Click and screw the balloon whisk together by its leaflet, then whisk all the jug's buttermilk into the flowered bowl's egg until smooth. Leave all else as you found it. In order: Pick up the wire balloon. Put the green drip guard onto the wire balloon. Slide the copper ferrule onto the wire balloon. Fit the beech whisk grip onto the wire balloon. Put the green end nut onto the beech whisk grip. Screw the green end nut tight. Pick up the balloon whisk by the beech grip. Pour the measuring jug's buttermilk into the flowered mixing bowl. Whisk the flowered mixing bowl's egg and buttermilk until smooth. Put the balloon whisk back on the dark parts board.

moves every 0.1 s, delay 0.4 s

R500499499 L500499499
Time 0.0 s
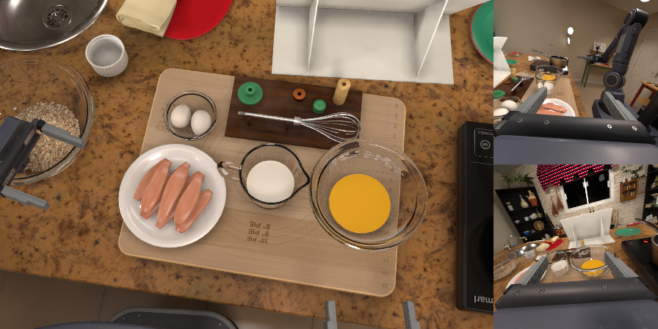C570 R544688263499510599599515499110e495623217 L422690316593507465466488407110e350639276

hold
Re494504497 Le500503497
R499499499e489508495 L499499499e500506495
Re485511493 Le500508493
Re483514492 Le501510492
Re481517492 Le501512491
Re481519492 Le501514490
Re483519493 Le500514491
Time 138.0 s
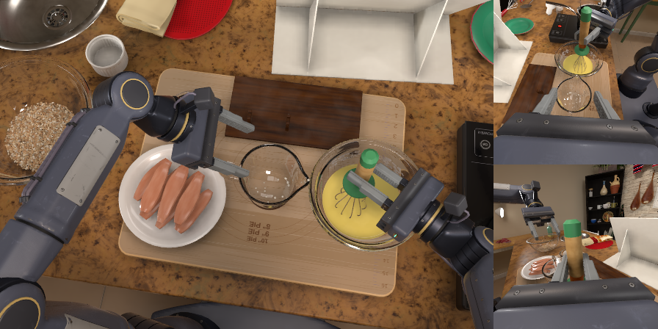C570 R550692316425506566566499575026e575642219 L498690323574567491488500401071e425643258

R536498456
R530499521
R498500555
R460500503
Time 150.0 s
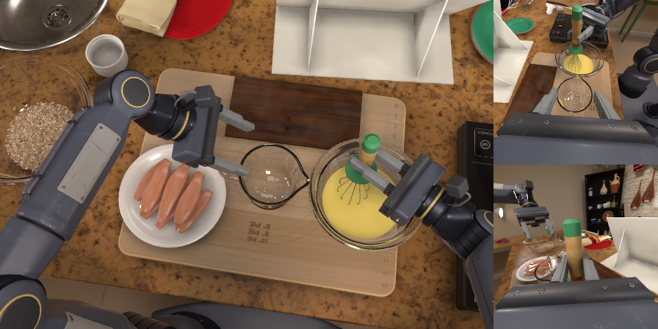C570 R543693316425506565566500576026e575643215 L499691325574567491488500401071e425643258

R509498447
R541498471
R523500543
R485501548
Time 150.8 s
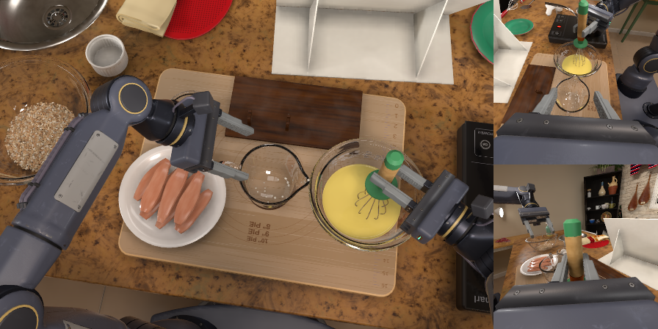C570 R553694327424507564565500576026e580643228 L499691324574567491488500401071e425643258

R474502545
R452499511
R492499448
R528498457
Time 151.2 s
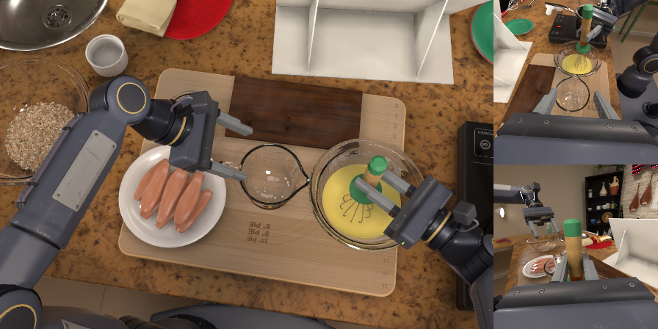C570 R556693318425506566566500575026e578643223 L498690324574567491488500401071e425643258

R535498526
R508501555
R457501510
R457498466
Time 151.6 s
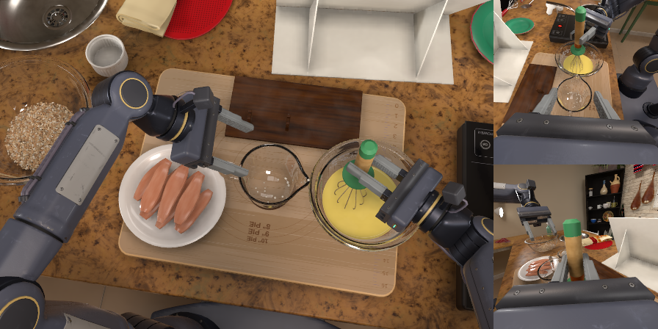C570 R550693313425506566566499575026e575643215 L498690323574567491488500401071e425643258

R523498462
R552500496
R505502542
R461500538
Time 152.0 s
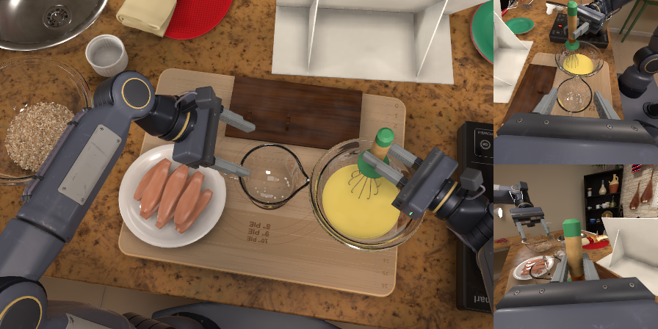C570 R543693323424506565565500576026e577643219 L499691325574567491488499401071e425643258

R470499472
R504498442
R538497497
R533500545
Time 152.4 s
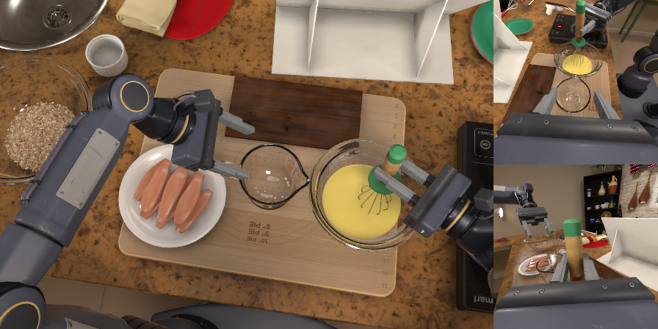C570 R546694328424507564565500576026e579643227 L499691325574567491488500401071e425643258

R473503532
R446499487
R504497457
R548498471
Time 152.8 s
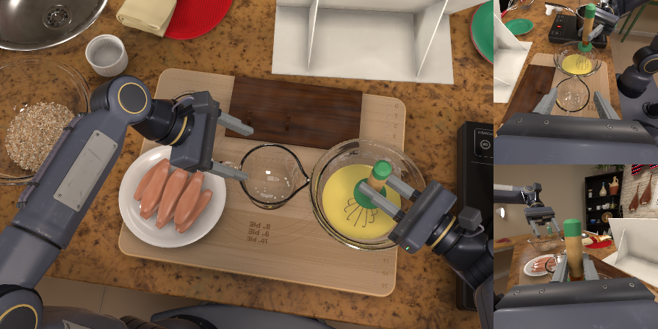C570 R555693324424507565565500576026e579643226 L499691324574567491488500401071e425643258

R521500531
R479501553
R463500496
R478498443
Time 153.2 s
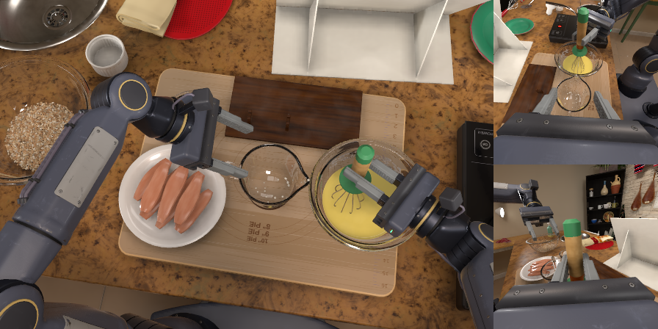C570 R553693315425506566566500575026e576643218 L498690324574567491488500401071e425643258

R525497473
R552499526
R499503539
R445501517
